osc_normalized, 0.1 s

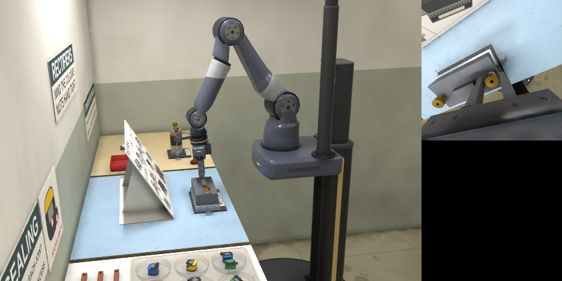R 394 52 93, -6 2 -100, -18 -98 0, 33. Base. Camera 605 1718 771, -14 -94 -31, -99 16 -2

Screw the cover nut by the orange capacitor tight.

[0.000, 0.000, -0.001, -0.002, -0.036, 0.003, 0.40, 0.000, 0.000, 0.000]
